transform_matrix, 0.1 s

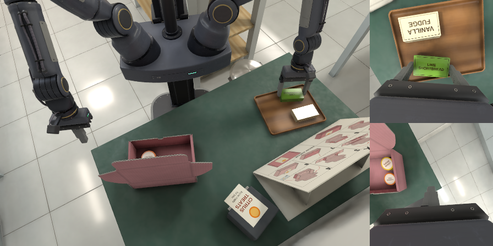R 441 -345 163, 26 -1 -97, -3 -100 0, 0. L 287 458 29, 25 -3 -97, -11 -99 0, 90. Base. Camera 835 21 886, -48 -2 -87, 11 99 -8
right matrix: 0.966 -0.029 0.256 0.441 -0.027 -1.000 -0.011 -0.345 0.257 0.004 -0.966 0.163; gripper: 0.000
left matrix: 0.961 -0.110 0.255 0.287 -0.106 -0.994 -0.031 0.458 0.257 0.003 -0.966 0.029; gripper: 0.090
base: 0.000 0.000 0.000

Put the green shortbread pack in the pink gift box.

right matrix: 0.966 -0.029 0.256 0.441 -0.027 -1.000 -0.011 -0.345 0.257 0.003 -0.967 0.163
left matrix: 0.961 -0.110 0.254 0.287 -0.106 -0.994 -0.032 0.458 0.256 0.004 -0.967 0.031; gripper: 0.086
